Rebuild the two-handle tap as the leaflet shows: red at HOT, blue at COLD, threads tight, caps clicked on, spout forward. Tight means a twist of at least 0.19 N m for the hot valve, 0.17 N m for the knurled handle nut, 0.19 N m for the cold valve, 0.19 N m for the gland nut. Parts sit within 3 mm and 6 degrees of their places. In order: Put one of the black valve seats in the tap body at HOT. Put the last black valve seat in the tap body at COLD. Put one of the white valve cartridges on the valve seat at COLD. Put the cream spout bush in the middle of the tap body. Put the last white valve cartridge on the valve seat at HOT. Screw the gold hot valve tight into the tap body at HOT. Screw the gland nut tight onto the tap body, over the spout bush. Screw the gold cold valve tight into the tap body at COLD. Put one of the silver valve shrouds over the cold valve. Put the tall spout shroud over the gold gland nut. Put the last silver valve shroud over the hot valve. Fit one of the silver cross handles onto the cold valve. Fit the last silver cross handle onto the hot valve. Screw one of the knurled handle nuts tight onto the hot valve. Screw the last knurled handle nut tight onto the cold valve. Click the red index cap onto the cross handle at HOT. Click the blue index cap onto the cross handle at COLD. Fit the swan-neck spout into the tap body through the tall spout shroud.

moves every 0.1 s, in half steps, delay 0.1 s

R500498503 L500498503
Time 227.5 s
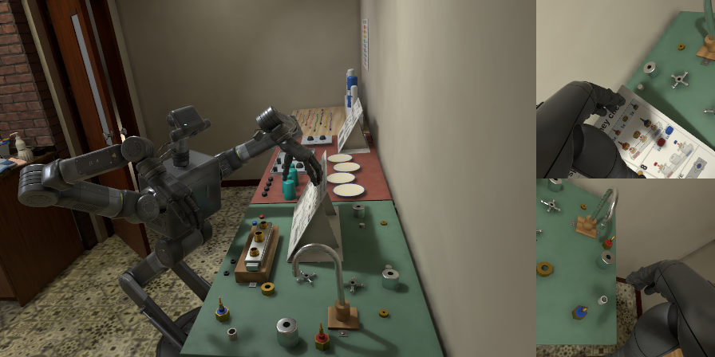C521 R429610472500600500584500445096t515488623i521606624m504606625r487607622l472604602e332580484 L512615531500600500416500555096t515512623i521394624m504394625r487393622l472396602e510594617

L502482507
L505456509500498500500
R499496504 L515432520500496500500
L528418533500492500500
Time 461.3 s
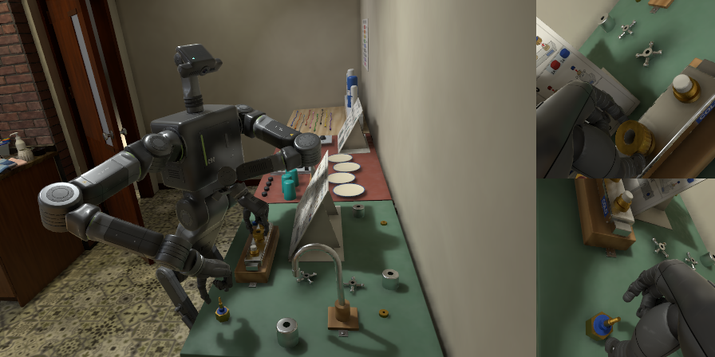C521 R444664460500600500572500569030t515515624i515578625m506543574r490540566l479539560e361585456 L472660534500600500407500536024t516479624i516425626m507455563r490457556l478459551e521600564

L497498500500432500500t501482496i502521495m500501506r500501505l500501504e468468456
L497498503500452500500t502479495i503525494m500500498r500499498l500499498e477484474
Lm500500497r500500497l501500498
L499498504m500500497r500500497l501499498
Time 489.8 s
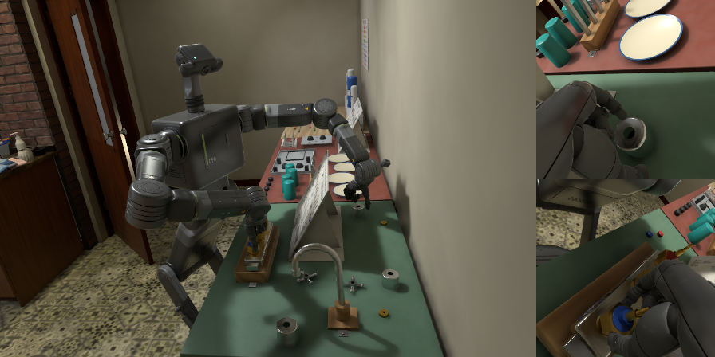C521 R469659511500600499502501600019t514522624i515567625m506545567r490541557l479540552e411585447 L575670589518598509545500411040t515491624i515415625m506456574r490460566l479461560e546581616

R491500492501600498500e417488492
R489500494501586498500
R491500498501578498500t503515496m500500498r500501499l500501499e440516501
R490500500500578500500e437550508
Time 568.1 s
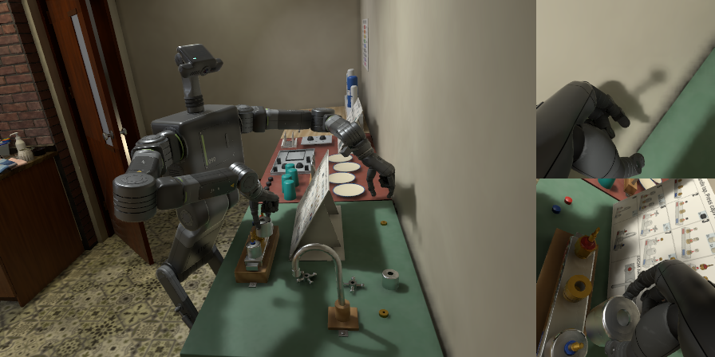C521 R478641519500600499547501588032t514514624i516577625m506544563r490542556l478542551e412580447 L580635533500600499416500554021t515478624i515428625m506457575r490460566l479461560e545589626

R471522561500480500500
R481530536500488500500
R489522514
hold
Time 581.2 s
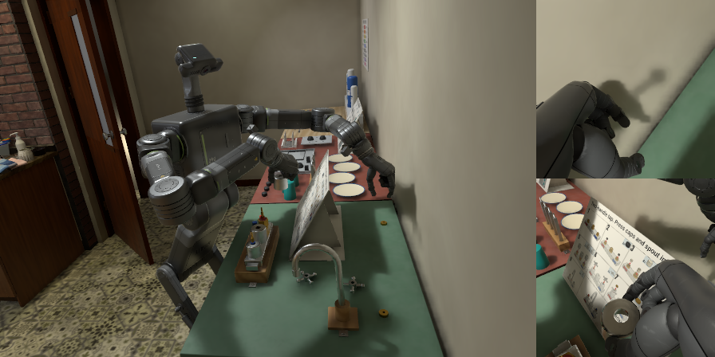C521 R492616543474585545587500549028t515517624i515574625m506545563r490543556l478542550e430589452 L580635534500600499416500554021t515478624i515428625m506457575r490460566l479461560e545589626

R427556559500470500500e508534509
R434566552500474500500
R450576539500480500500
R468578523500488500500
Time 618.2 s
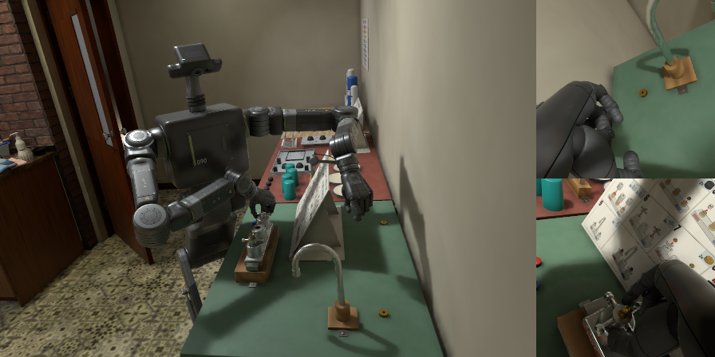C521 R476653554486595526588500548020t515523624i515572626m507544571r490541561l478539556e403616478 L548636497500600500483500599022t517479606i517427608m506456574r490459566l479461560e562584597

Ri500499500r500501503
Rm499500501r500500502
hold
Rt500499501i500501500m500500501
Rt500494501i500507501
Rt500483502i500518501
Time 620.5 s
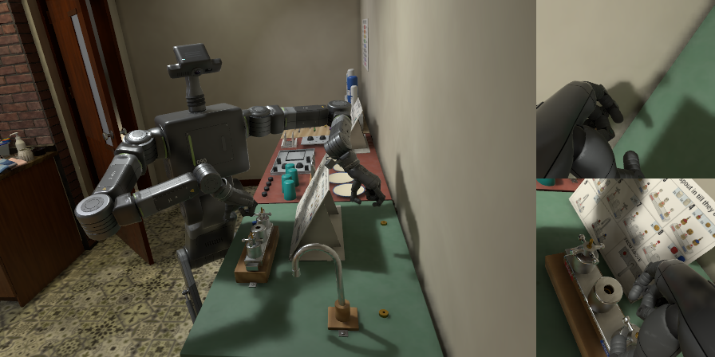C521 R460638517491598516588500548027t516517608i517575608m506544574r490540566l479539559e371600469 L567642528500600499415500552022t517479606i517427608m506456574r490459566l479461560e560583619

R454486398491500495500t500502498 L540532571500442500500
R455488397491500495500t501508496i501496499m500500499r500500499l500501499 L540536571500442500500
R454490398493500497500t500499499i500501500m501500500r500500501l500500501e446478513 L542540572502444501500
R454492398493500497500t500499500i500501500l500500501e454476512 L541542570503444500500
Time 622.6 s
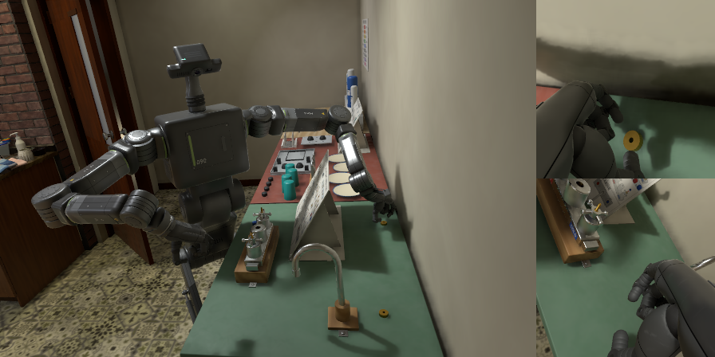C521 R434635459500600500588500548023t516521607i517573608m506544574r490540566l479539560e344592475 L592683570500600500417500444022t517479606i517427608m506456574r490459566l479461560e559590619

L499520502e502510488
L499510502
hold
hold
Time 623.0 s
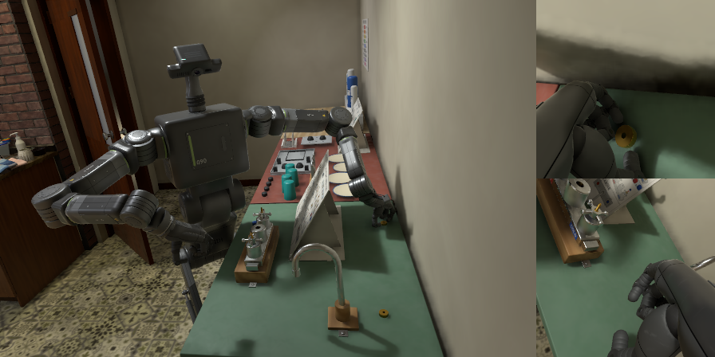C521 R434635459500600500588500548023t516521607i517573608m506544574r490540566l479539560e344592475 L592687571500600500417500444022t517479606i517427608m506456574r490459566l479461560e559591618

Lt500495500i500505500
hold
Li501505500
Lt500498500i501505500
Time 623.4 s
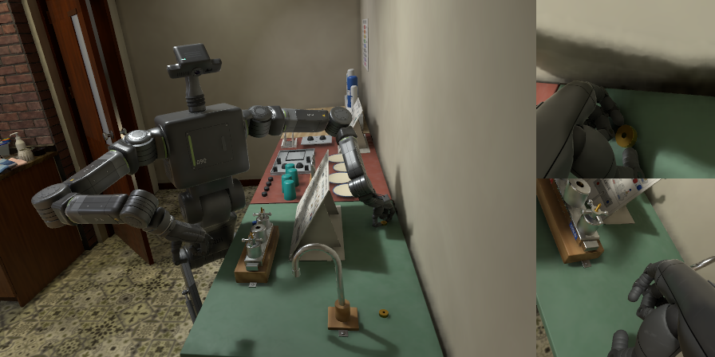C521 R434635459500600500588500548023t516521607i517573608m506544574r490540566l479539560e344592475 L592687571500600500417500444016t517475606i517432608m506456574r490459566l479461560e559591618

Lt500498500i501505500
Lt500498500i500505500
Lt500497500i500505500
Lt500499500i500501500
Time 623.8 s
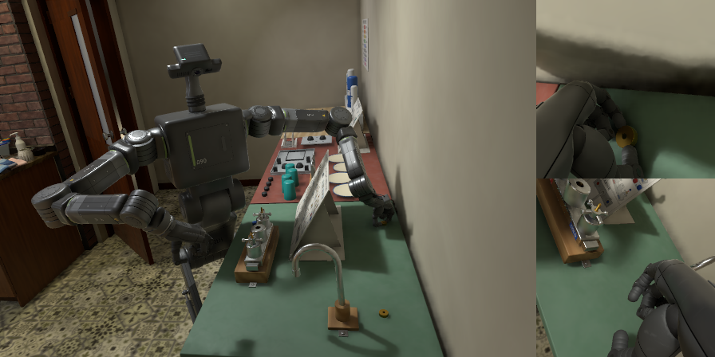C521 R434635459500600500588500548023t516521607i517573608m506544574r490540566l479539560e344592475 L592687571500600500417500444011t517473606i518437608m506456574r490459566l479461560e559591618

Lt500498499i500502499m500500499l500500499
L498498499t500495498i501505497m500500497r500500497l500500497
Lt501493497i502507496l501500497
Lm500500497r500500497
Lt501493497i502509496m500500497r500500497l501499497
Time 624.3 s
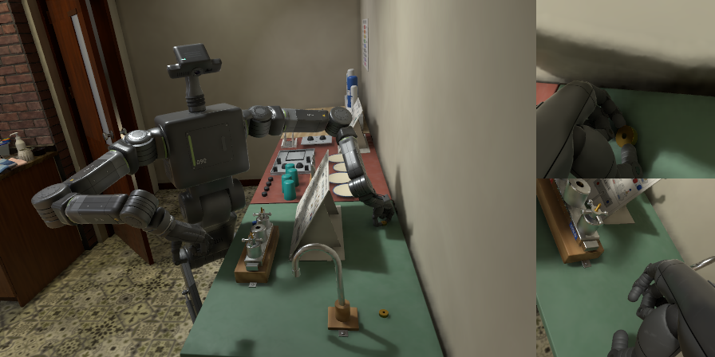C521 R434635459500600500588500548023t516521607i516573608m506544574r490540566l479539560e344592475 L592687571500600500417500444009t518471606i518437608m506456572r491459563l479461557e559591618

Lt500493497m500500497
Lm500500497r499500497l500500498
Lm500500497r499500497l500500498
hold
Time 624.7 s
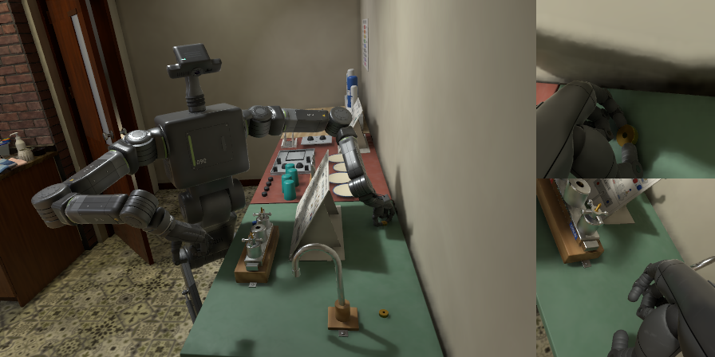C521 R434635459500600500588500548023t516521607i517573608m506544574r490540566l479539560e344592475 L592687571500600500417500444009t518471606i519437608m506456568r490459560l479460555e559591618

Lm500500497r500499497l500499498
hold
L500498500
Lm500499498r500499499l500499499
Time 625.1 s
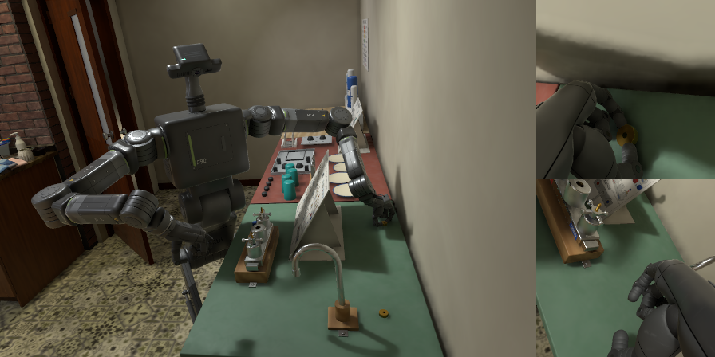C521 R434635459500600500588500548023t516521607i517573608m506544574r490540566l479539560e344592475 L592687571500600500417500444009t518471607i519437608m507456565r490459557l478459552e559591618

hold
hold
L498462499r500499499
L495424493
L490398484500504500500
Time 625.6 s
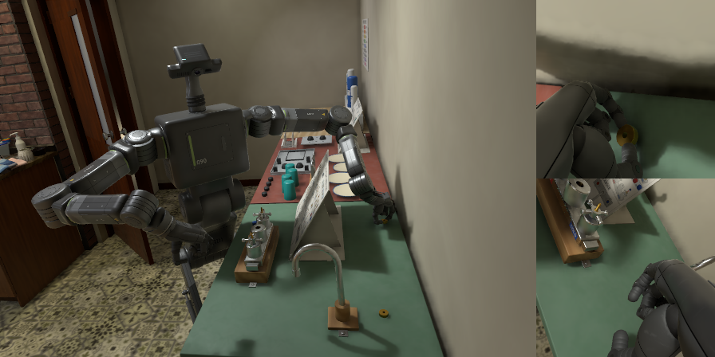C521 R434635459500600500588500548023t516521607i516573608m506544574r490540566l479539560e344592475 L592682570500600500417500444009t518470607i519437608m506455563r490458556l478458551e559590619

L483394476502508501500
L476392465502510501500
L470400455500514500500
L462406446500518500500
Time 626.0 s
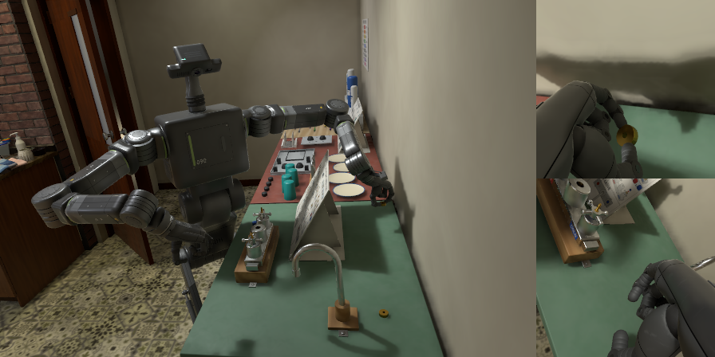C521 R434635459500600500588500548023t516521607i517573608m506544574r490540566l479539560e344592475 L587658563500600500413500451009t518470607i519437608m506455563r490457556l478458551e558583625

L458412440500520500500
L454420437500520500500
L448424434500522500500
L443430433502524501500
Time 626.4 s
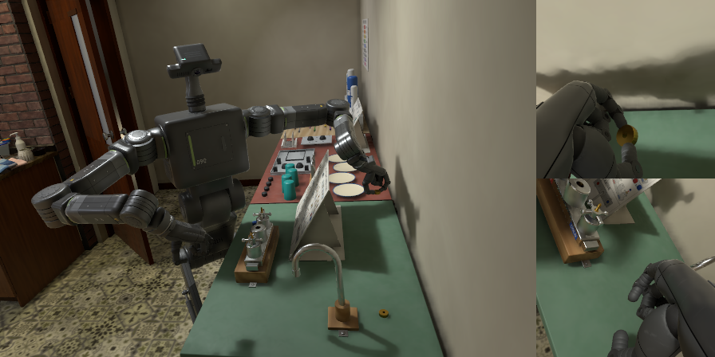C521 R434635459500600500588500548023t516521607i516573608m506544574r490540566l479539560e344592475 L579643552501600500407500462009t518470607i519437608m506455563r490457556l478458551e559582621

L439434430500526500500
L435440431500526500500
L430444433500526500500e510490434
L425446434500528500500
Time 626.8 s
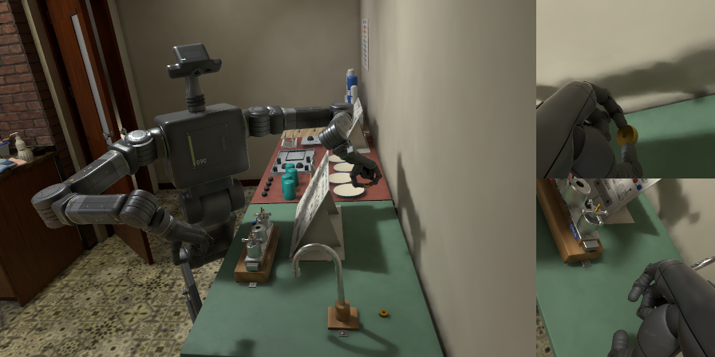C521 R434635459500600500588500548023t516521607i516573608m506544574r490540566l479539560e344592475 L564628536500600500402500483009t518470607i519437608m506455563r490457556l478458551e562582607

L421450436500530500500
L418456439499530502500e503470430
L416458442499530502500e500448428
L412462447500530500500e493434430
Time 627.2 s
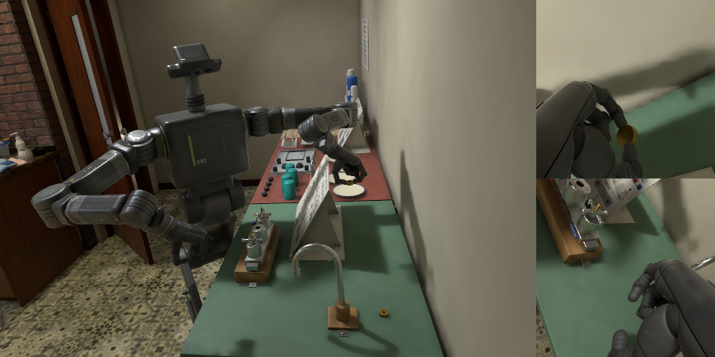C521 R434635459500600500588500548023t516521607i517573608m506544574r490540566l479539560e344592475 L547619523500600500400500504009t518470607i519437608m506455563r490457556l478458551e562576591

L405466449502532501500e487428427
L403468455502532501500e478428428
L402468459499532502500e470424432
L401476463499532502500e462420436
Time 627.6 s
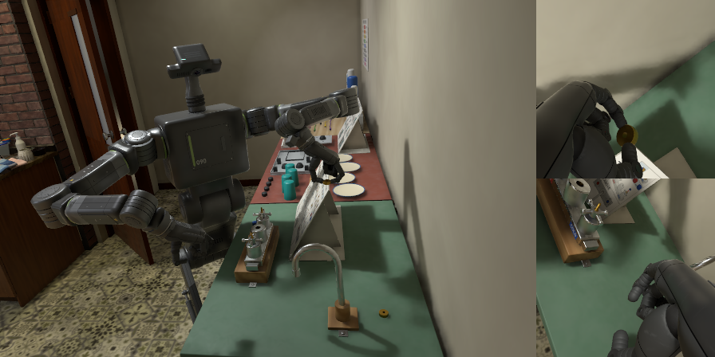C521 R434635459500600500588500548023t516521607i516573608m506544574r490540566l479539560e344592475 L530613514500600500403500524009t518470607i519437608m506455563r490457556l478458551e559564579

L399478469500530500500e458428435
L395482474500532500500e456452431
L395484477499532502500e456470434
L393488480499532502500
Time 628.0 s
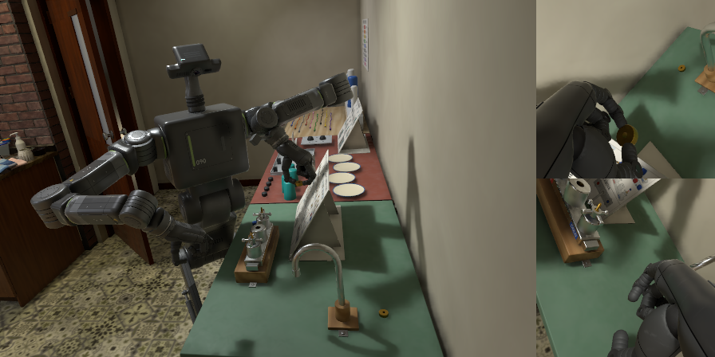C521 R434635459500600500588500548023t516521607i517573608m506544574r490540566l479539560e344592475 L505609507501600500412501548009t518470607i519437608m506455563r490457556l478458551e548549562

L390492486499530502500
L391496491502530501500
L390500496502530501500
L390504499499530502500
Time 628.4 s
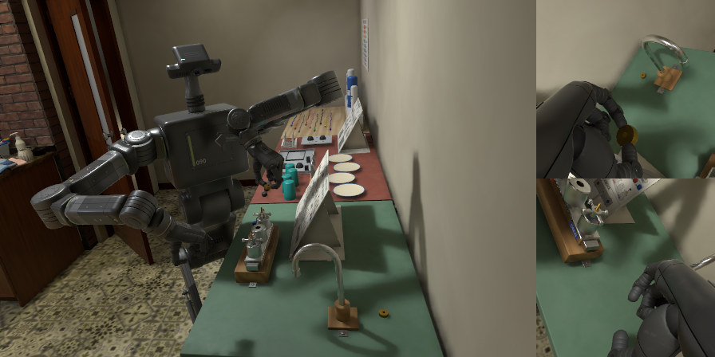C521 R434635459500600500588500548023t516521607i516573608m506544574r490540566l479539560e344592475 L482608504501600500425500566009t518470607i519437608m506455563r490457556l478458551e536546547

L391510504499530502500
L394520507499528502500
L403530509500524500500
L428536509500518500500
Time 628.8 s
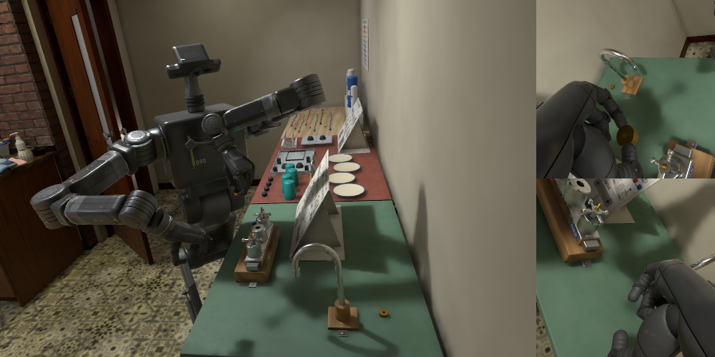C521 R434635459500600500588500548023t516521607i516573608m506544574r490540566l479539560e344592475 L460612505501600500440501580009t518470607i519437608m506455563r490457556l478458551e520546534

L458536507500512503500
L485524506
hold
hold
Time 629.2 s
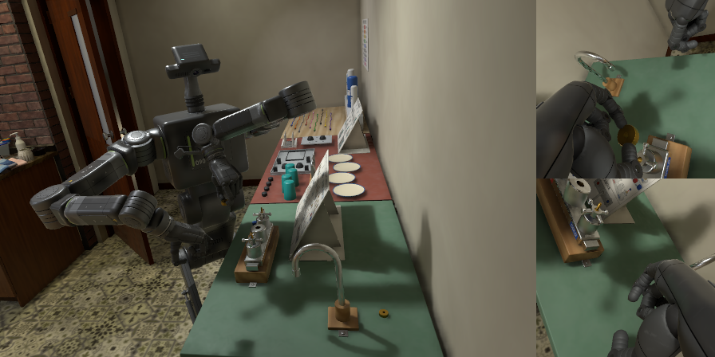C521 R434635459500600500588500548023t516521607i516573608m506544574r490540566l479539560e345592475 L454618506500600500444500583009t518470607i519437608m506455563r490457556l478458551e516549530

hold
hold
L499498502
B500500502
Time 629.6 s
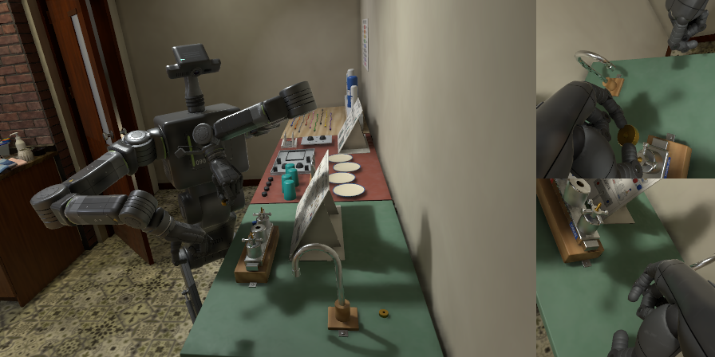C521 R434635459500600500588500548023t516521607i516573608m506544574r490540566l479539560e345592475 L454618506500600500444500583009t518470607i519437608m506455563r490457556l478458551e516549530

B498499509
B497498520
B495497531
B493496541
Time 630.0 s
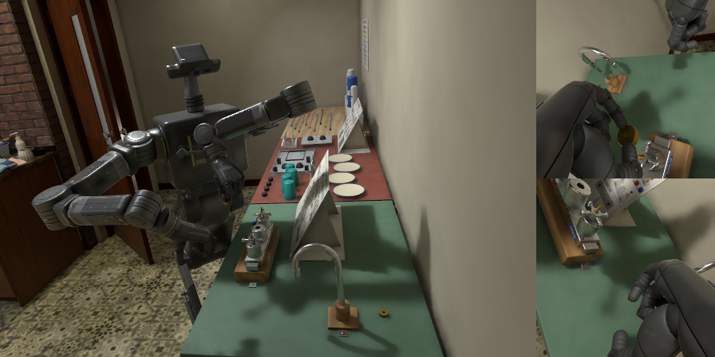C521 R439635460500600500585500553023t516521607i517573608m506544574r490540566l479539560e349592472 L457618508500600500440500580009t518470607i519437608m506455563r490457556l478458551e517549536

B492495550
B491494558
B490494564
B489493569
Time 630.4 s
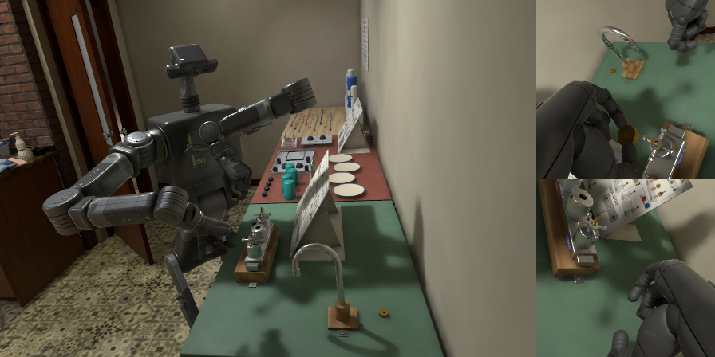C521 R455635465500600500575500566023t516521607i516573608m506544574r490540566l479539560e364592462 L463618515500600500427500568009t518470607i519437608m506455563r490457556l478458551e519549553

B488493574
B487492577
B487492579
Lt501494497 B487492579
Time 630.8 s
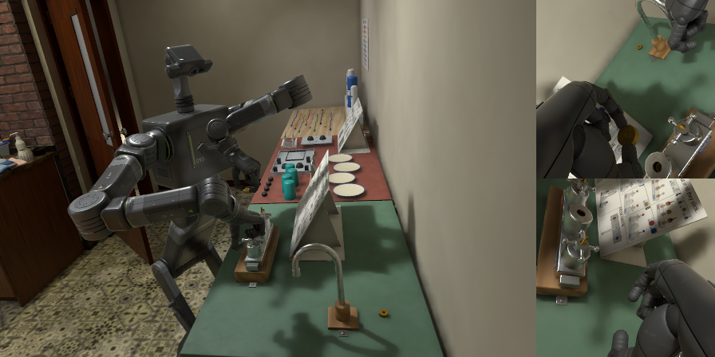C521 R471635475500600500560500580023t516521607i516573608m506544574r490540566l479539560e380592454 L470618526500600500415500552009t518470607i519437608m506455563r490457556l478458551e517549571

B488492579
B488492576
B488493572
B489493566
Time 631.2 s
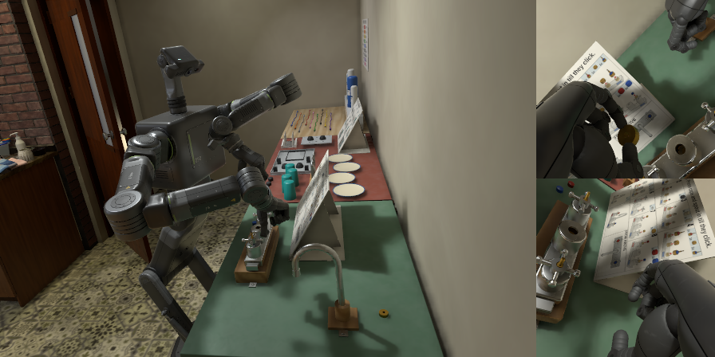C521 R489635492500600500537500593023t516521607i517573608m506544574r490540566l479539560e410592448 L475618541500600500404500529009t519471607i519437608m506455563r490457556l478458551e507549600

B491494560
B492495551
B493496543
B494496534
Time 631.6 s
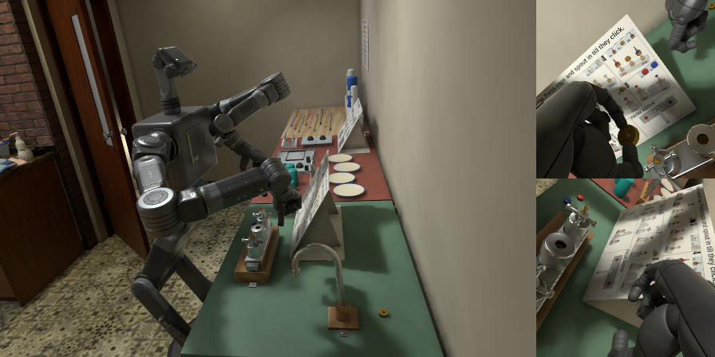C521 R498635505500600500522500598023t516521607i516573608m506544574r490540566l479539560e427592449 L476618551500600500401500513009t519471607i519437608m506455563r490457556l478458551e499549614

B496498523
B498499513
hold
hold
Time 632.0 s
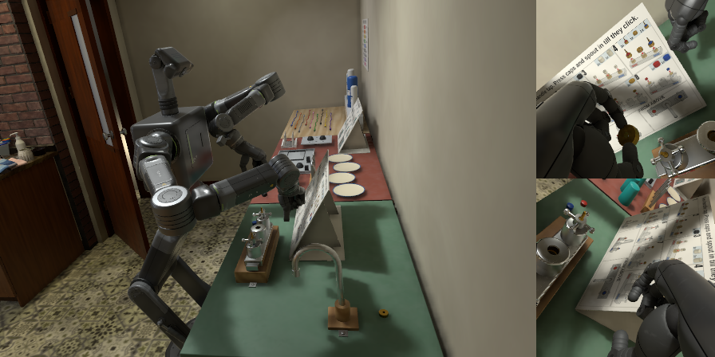C521 R500635509500600500517500599023t516521607i516573608m506544574r490540566l479539560e431592449 L476618554500600500400500508009t519471607i519437608m506455563r490457556l478458551e496549618

hold
hold
hold
R497500503e499512502 L497502503
R497512503e501542506 L497514503e501516498
